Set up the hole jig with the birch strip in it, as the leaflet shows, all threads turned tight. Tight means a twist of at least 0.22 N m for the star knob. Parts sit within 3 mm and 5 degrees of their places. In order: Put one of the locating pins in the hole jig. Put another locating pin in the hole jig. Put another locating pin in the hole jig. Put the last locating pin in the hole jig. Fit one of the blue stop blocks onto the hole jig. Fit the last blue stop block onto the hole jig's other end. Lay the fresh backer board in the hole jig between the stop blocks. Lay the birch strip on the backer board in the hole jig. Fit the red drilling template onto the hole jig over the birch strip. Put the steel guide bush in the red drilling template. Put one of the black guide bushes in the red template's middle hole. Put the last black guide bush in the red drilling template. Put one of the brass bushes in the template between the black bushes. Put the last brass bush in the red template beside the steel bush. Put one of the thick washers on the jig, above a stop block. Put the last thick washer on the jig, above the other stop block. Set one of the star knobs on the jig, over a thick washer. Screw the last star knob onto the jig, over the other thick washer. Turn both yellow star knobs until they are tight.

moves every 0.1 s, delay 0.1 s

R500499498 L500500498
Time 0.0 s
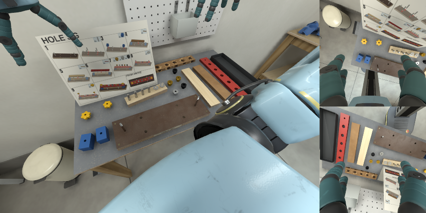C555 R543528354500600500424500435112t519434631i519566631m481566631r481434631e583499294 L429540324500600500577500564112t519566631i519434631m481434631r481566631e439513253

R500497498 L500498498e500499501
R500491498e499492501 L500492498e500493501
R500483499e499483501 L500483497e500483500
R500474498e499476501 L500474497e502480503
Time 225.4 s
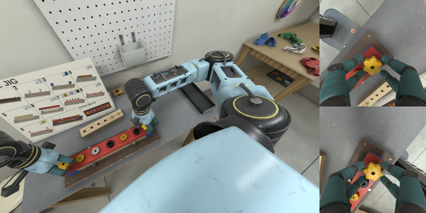C555 R485619306500600500591500459033t518475631i519525631m481525631r481475631e554566339 L411619266500600500402500519034t518525631i519475631m481475631r481525631e386536199

L500500499500487500500
hold
hold
hold
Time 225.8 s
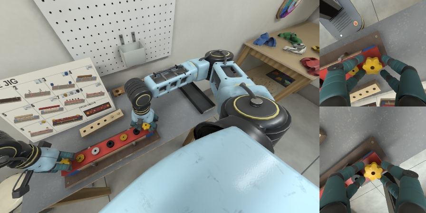C555 R485619306500600500599500488033t518475631i519525631m481525631r481475631e554565339 L411620266500600500400500492034t518525631i519475631m481475631r481525631e386536199

R501500499500502500500t500504500i500496500m500496500r500504500 L501499499500501500500t500495500i500505500m500505500r500496500
L501499499500502500500
R501500499500503500500i500496500m500496500r500504500 L501499499500503500500t500495500i500505500m500505500
R500500499500504500500i500496500m500496500r500504500 L501500499500504500500t500495500i500505500m500505500r500496501
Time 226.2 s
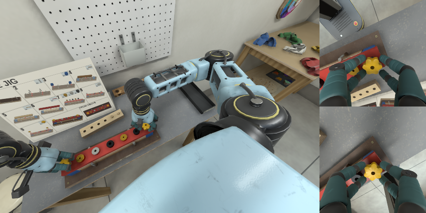C555 R486619306500600500599500487028t518478631i519522631m481522631r481478631e554565339 L411620266500600500400500493026t518521631i519478631m481479631r481522631e386536199

R500500500500506500500t500499500i500501500m500496500r500504500 L501500499500506500500t500501500i500502500m500501500
R500500499500512500500m500496500r500504500 L500500499500512500500t500501500i500500499r500496501
R500500499500531500500m500501500r500504500 L500500499500531500500t500497499i500504499m500504499r500497499
R501500499500551500500t500503499i500493498m500494498r500505498 L500500499500553500500t500492498i500511497m500510497r500491497e501499503
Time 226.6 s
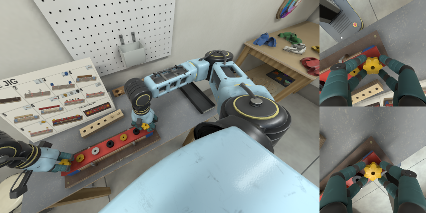C555 R485619306500600500598500478029t518477631i519523631m481520631r481482631e554565339 L411620266500600500400500501025t518520631i519479631m481480631r481519632e386536199

R501499500500567500500t500507498i500488497m500489496r500509497 L501500499500569500500t500490497i500515495m500515495r500488495
R501499500500575500500t500509497i500484495m500485494r500512495e501503499 L501500499500577500500t500490497i500516495m500516494r500486495
R501499500500578500500t500509497i500484494m500485494r500514494 L501499499500580500500t500490497i500517494m500517494r500485494
R501499500500579500500t500510497i500483494m500485494r500516493 L500499499500581500500t500489496i500518493m500518493r500483493
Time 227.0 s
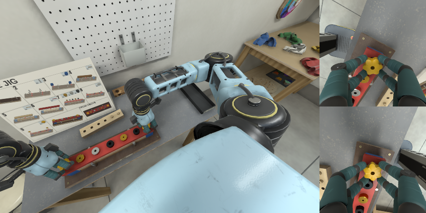C555 R485619306500600500561500421024t518480630i519520630m481517630r481484630e555567339 L411620266500600500425500566020t519518631i519482631m481482631r481518631e386536199

R501499499500579500500 L500499499500582501500
R501499499500578500500 L500499499500582501500e500501501
R501499499500578500500 L500499499500581500500
R501499499500578500500 L500499499500581500500
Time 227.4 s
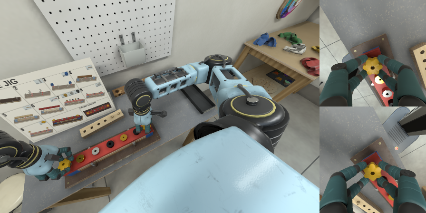C555 R485619306500600500481500402023t519480630i519519630m481516630r481484630e555569338 L411620266500600500503500600019t519517630i519482631m481482631r481518631e386537199

R501499498500579500500e500505499 L500499499500581500500e500500500
R501499498499579500500 L500499499501581500500
R501499498499579500500 L500499499501576500500
R501499497499578500500 L500499499500571500500e500501501
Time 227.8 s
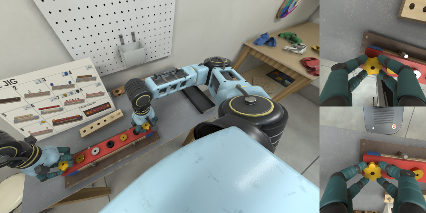C555 R485619306500600500414500449023t519480630i519519630m481516630r481484630e555571338 L411620266500600500579500562019t519517630i519482631m481482631r481518631e386537199

R500499497500574500500 L500499499500564500500
R500499497500569500500 L500499499500558500500
R500499497500563501500 L500499499500551500500
R500499497500557501500 L500499499500546500500e500499501
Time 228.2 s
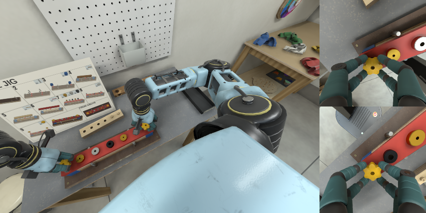C555 R486619306500600500403500526023t519480630i519519630m481516630r481484630e555573337 L411620265500600500600500497019t519517630i519482631m481482631r481518631e386538198

R499499497500551501500 L500499500500542500500t499493498i500512496m500512496r500488496
R499499497500546500500 L500499500500539500500t499492498i500514495m500514495r500487495
R499499497500542500500e498503499 L500499500500536500500t499491497i500516494m500516494r500485494
R499499497500539500500 L500499499500534500500t499489496i501518493m501517493r501482493
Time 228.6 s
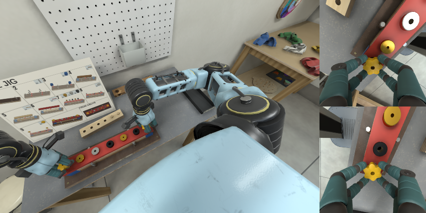C555 R486619306500600500432500573023t518480630i519519630m481516630r481484630e555575336 L411620266499600500589500454019t519517631i519482631m481482631r481518631e386538198

R499499497500536501500 L500499499500533500500
R499499498500534501500 L500499499500533500500
R498499498500533501500 L500499499500531500500
R498499498500532500500 L500499499500528500500
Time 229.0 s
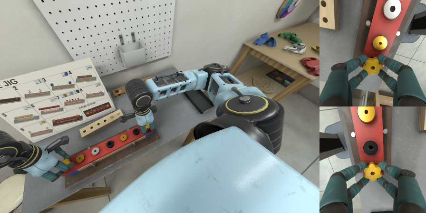C555 R486620306500600500465500594023t518480630i519519630m481517630r481484630e555576336 L411620266499600500567500426019t519517630i519482631m481483631r481518631e386538198

R498499498500531500500 L500499499500520500500
R498499498500528500500
R498499498500520501500
hold
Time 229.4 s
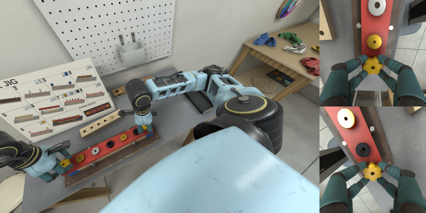C555 R486620306500600500496500600023t518480630i519519630m481517630r481484630e555578335 L410620266500600500551500414019t519517630i519482631m481483631r481518631e385539198

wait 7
Li501518493m501516493r501482492
Li501518493m501516493r501482492
Li501518493m501516494r501482492
hold
L500498499
Li501518493m501516494r501482493
Rt500507498i500488496m500489496r500511496 Lt499492498i501514495m501512496r501486495
R498498498t500502500i500496499m500496499r500504499 Lt500497500i500505499m500504499r500495499
Rt500499500i500501500m500501500r500499500 L500497499t500501500i500499500m500499500r500501500
R498497499t500497500i500503500m500503500r500497500 Lt500503500i500497500m500497500r500503500
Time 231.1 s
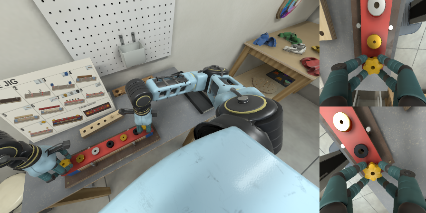C555 R486620306500600500502500600024t518480630i519519630m481518630r481484630e555578335 L410620266500600500551500414020t520517631i519481631m481483631r481519631e385539198

R498496499t500496500i500504500m500503500r500496500 L500496499t499505499i500495499m500495499r500505499e501495500
R499490499 L500490499t499508500i500494500m500492500r500507500
R499483499t500499500m500502500r500498500e494492504 L500483499t499507500m500492500r500505500
R500470499t500501500e494480509 L499471498i500498500m500496500r500502500
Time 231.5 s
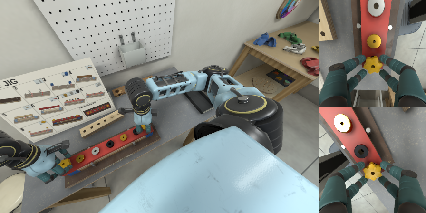C555 R486618306500600500503500600031t518476630i519523631m481521631r481480631e555578335 L410619266499600500550500413030t519523631i519476631m481478631r481524631e386538198

R503460501t500501500i500501500m500503500r500496500e496468512 L498461497t500501500
R510455507t500499500i500501500m500503500e506461511 L492455491
R518455513i500501500m500503500r500496500e517463507 L485454485t500499500
R525459519t500498500i500501500 L477459479
